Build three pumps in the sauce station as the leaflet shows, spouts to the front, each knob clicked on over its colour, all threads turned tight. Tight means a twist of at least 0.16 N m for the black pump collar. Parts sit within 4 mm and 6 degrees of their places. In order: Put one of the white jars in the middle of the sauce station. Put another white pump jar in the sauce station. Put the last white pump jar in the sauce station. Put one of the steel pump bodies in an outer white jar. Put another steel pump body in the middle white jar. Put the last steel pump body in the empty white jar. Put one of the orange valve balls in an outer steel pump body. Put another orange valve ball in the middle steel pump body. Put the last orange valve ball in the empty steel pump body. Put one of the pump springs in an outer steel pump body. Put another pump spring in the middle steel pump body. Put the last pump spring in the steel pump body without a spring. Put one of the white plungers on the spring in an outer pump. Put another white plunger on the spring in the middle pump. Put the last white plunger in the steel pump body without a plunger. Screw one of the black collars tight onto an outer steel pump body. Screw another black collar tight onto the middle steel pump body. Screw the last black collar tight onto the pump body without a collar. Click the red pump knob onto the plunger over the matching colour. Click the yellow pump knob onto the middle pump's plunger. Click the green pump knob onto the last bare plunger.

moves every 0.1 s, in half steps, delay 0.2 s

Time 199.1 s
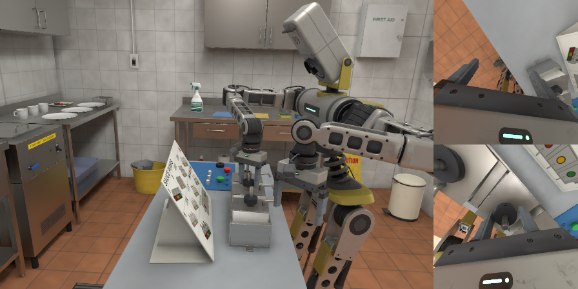C517 R532621513501600501414500551053e518549581 L552601423500600500433500574110e620553398

R500500500500382500500
R500500500500382502500
R500500500500382502500
R500500500500382500500e501492496
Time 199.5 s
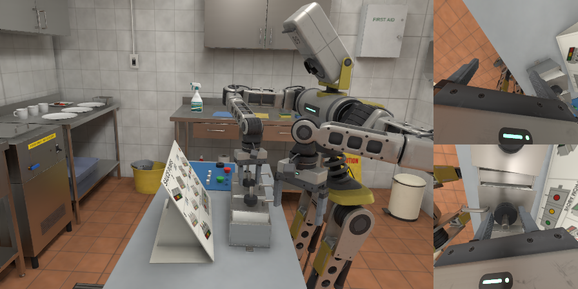C517 R532621513500600500406500465053e518549581 L552601423500600500433500574110e620553398

R500500500500382500500
R500500500500382500500
R500500500500382500500
R500500500502382500500
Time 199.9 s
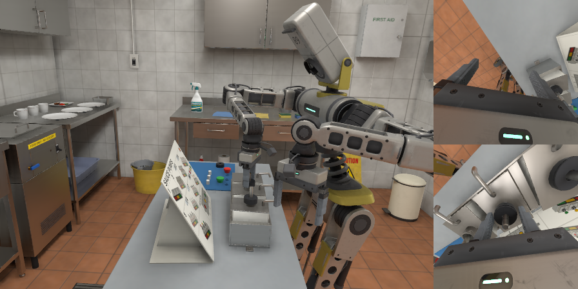C517 R532621512500600500468500405053e518548581 L552601423500600500433500574110e620554398

R500500500500382502500
R500500500500390500487
R500500500500432500500
R500500500500476500500
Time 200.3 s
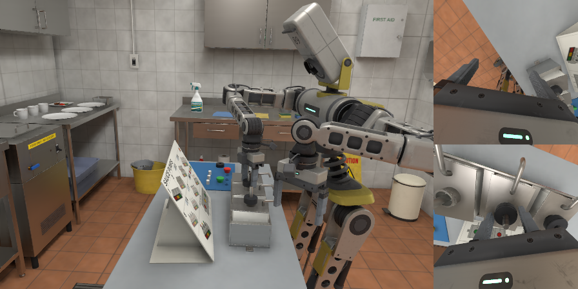C517 R532621512500600500554500416053e518548581 L552601423500600500433500574110e620554398

hold
R500500500500508500493
R500500500500550500504
R500502500500594500500e501496494
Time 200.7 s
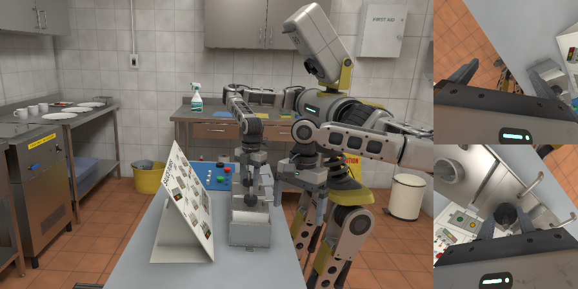C517 R532621512500600499577500436045e518548581 L552601423500600500433500574110e620554398

R500502500500614500500
R500502500500618500500
R502502500500618500500
R502502498500618500500
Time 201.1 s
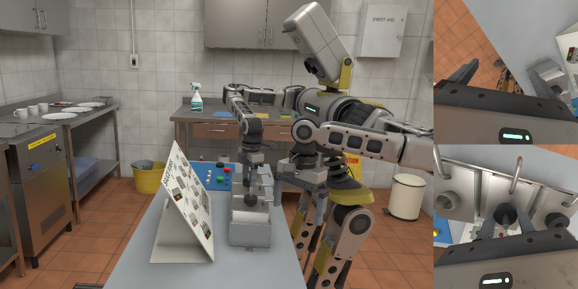C517 R532621512499600500529500404045e518548581 L552601423500600500433500574110e620553398

R502502498500618498500e500496500
R502502498498618498500
R500502498500618500500
R500502498500618500500
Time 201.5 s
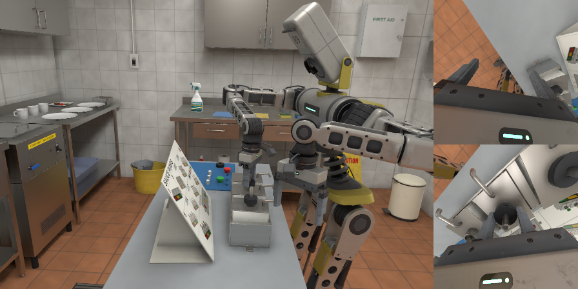C517 R532621512500600500444500417045e518548580 L552601423500600500433500574110e620553398

R500502498498618500500
R500502498498618500500
R500502498500618500500
R500502498500620500500
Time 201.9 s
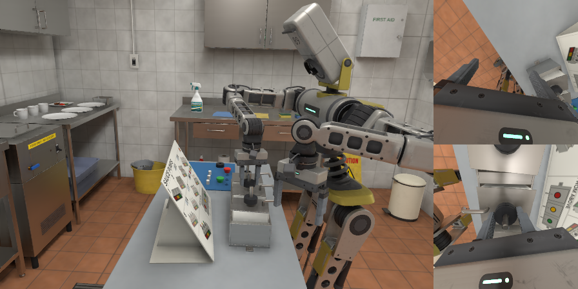C517 R532621512500600500400500491045e518549580 L552601423500600500433500574110e620554398

R500502498498620500500
R500502498498618500500e500498500
R500502498500618500500
R500502498498618498500
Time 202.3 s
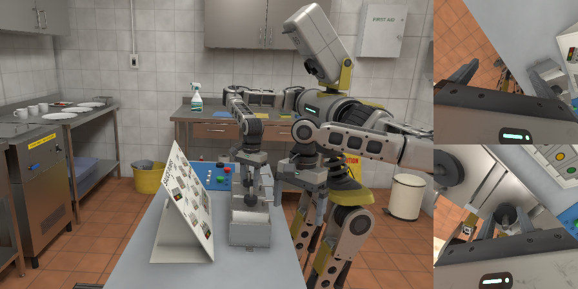C517 R532621512500600500431500572045e518550581 L552601423500600500433500574110e620554398

R502502498498618500500
R502502498500618500500
R502500498498618500500e500500500
R500500498498610500500
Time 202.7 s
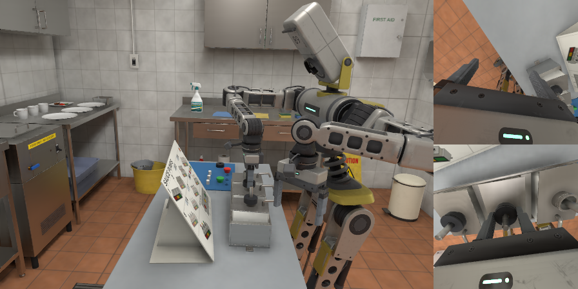C517 R532621512500600500513500599045e518550581 L552601423500600500433500574110e620553398

R500500498498570500500
hold
R500500500
hold
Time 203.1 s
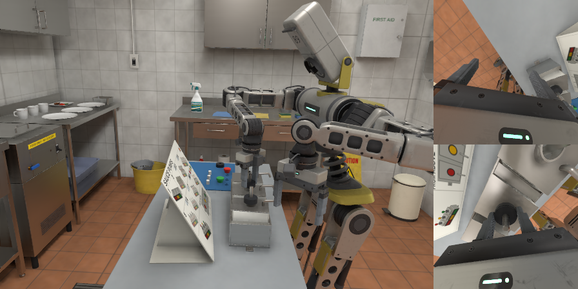C517 R533621512500600500576500565045e518551581 L552601423500600500433500574110e620553398

R500500500500500500510
R500500500500500500508
hold
hold
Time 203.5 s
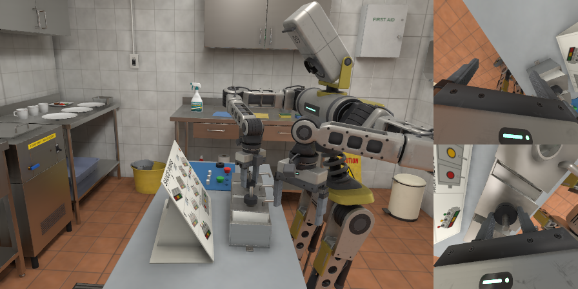C517 R533621512501600500577499564054e518551581 L552601423500600500433500574110e620553398

R500500500500492500500
R500500500500450500500
R500500500500406500500
R500500500500386500500
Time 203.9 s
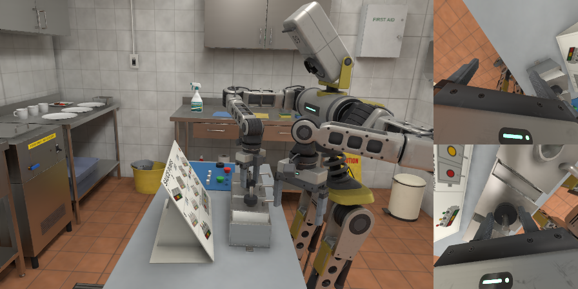C517 R533621512500600500572500569053e518551581 L552601423500600500433500574110e620553398

R500500500500382500500
R500500500500382500500
R500500500500382500500
R500500500498382500500e501490496
